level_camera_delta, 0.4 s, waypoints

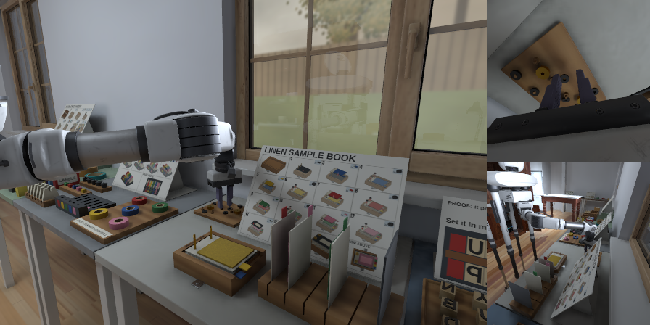R -69 332 863, -2 100 2, -85 -1 -53, 26. Base. Camera 392, 0 21 98, 100 1 0

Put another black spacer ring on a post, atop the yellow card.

R514509558499504498500 B500500500
